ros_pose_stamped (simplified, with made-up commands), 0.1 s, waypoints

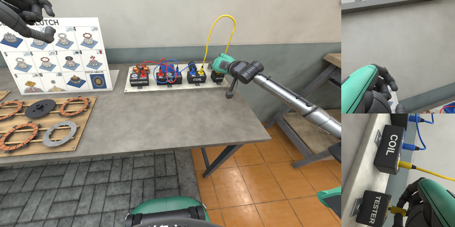R 700 -326 72, 75 -44 -49, 56 82 11, 1, tips 15 35 106, 18 57 108, 7 46 63, -10 43 56, -22 41 51. L 525 229 311, 55 -51 -66, -78 -2 -63, 14, tips 17 -26 106, 17 -67 108, 7 -43 74, -10 -40 66, -21 -39 59. Base. Head -6 42. Camera 146 -8 405, 63 -8 -77, -10 -99 2
right_pose: {position: {x: 0.6999, y: -0.3260, z: 0.0716}, orientation: {x: 0.280, y: 0.817, z: -0.101, w: 0.494}}
right_gripper: {position: 0.0013}
right_thumb: {thumb_x: 0.0154, thumb_y: 0.0348, thumb_z: 0.1057}
right_index: {index_x: 0.0184, index_y: 0.0566, index_z: 0.1081}
right_middle: {middle_x: 0.0067, middle_y: 0.0455, middle_z: 0.0629}
right_ring: {ring_x: -0.0102, ring_y: 0.0433, ring_z: 0.0556}
right_little: {little_x: -0.0220, little_y: 0.0415, little_z: 0.0507}
left_pose: {position: {x: 0.5245, y: 0.2289, z: 0.3107}, orientation: {x: -0.585, y: 0.699, z: -0.408, w: 0.050}}
left_gripper: {position: 0.0143}
left_thumb: {thumb_x: 0.0173, thumb_y: -0.0262, thumb_z: 0.1061}
left_index: {index_x: 0.0173, index_y: -0.0675, index_z: 0.1079}
left_middle: {middle_x: 0.0066, middle_y: -0.0434, middle_z: 0.0739}
left_ring: {ring_x: -0.0098, ring_y: -0.0398, ring_z: 0.0660}
left_little: {little_x: -0.0214, little_y: -0.0388, little_z: 0.0595}
base: {forward: 0.0000, left: 0.0000, turn_left: 0.000}
head: {pan: -0.103, tilt: 0.733}

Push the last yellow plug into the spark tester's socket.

right_pose: {position: {x: 0.6998, y: -0.3259, z: 0.0654}, orientation: {x: 0.281, y: 0.817, z: -0.100, w: 0.494}}
right_gripper: {position: 0.0000}
right_thumb: {thumb_x: 0.0196, thumb_y: 0.0513, thumb_z: 0.0970}
right_index: {index_x: 0.0224, index_y: 0.0397, index_z: 0.0979}
right_middle: {middle_x: 0.0067, middle_y: 0.0446, middle_z: 0.0628}
right_ring: {ring_x: -0.0103, ring_y: 0.0436, ring_z: 0.0552}
right_little: {little_x: -0.0214, little_y: 0.0409, little_z: 0.0515}
left_pose: {position: {x: 0.5257, y: 0.2288, z: 0.3101}, orientation: {x: -0.583, y: 0.701, z: -0.407, w: 0.054}}
left_gripper: {position: 0.0144}
left_thumb: {thumb_x: 0.0168, thumb_y: -0.0260, thumb_z: 0.1062}
left_index: {index_x: 0.0172, index_y: -0.0689, index_z: 0.1078}
left_middle: {middle_x: 0.0066, middle_y: -0.0436, middle_z: 0.0735}
left_ring: {ring_x: -0.0098, ring_y: -0.0397, ring_z: 0.0659}
left_little: {little_x: -0.0212, little_y: -0.0388, little_z: 0.0595}
base: {forward: 0.0001, left: 0.0001, turn_left: 0.000}
head: {pan: -0.096, tilt: 0.729}
